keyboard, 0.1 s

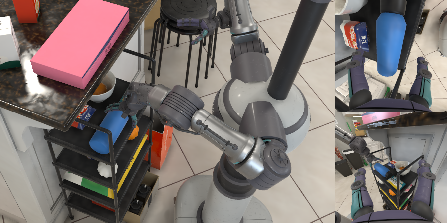R 113 883 995, -90 7 -44, -44 0 90, 83, tips 0 -50 96, 8 49 97, -8 49 97. L -84 1047 775, -36 92 18, 86 40 -33, 83, tips 0 50 96, 8 -49 97, -8 -49 97. Camera 1812, 5 79 61, 100 -6 0

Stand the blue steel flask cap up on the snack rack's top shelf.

-
